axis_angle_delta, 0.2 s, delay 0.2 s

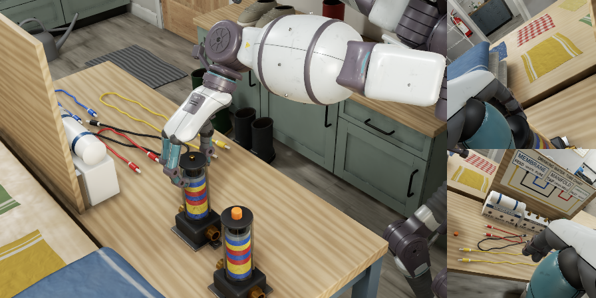R 451 -401 344, 0 0 -100, 99 -16 0, 119, tips 21 -14 152, 30 130 154, 6 130 155. L 818 -52 172, 0 2 -100, -94 -34 -1, 50, tips 23 -20 153, 30 -91 154, 6 -91 154. Camera 1127 786 859, -34 -74 -59, -89 45 -5

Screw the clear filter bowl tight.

right position: 0.0 0.0 0.0; rotation: -0.98 0.03 -0.18 0.1; thumb: 0.0 0.0 0.0; index: 0.0 0.0 0.0
left position: -0.2 0.0 0.1; rotation: -0.02 0.01 -1.00 43.4; gripper: 3.6; thumb: -0.1 -1.3 -0.2; index: 0.0 0.7 -0.1; middle: 0.0 0.3 0.0
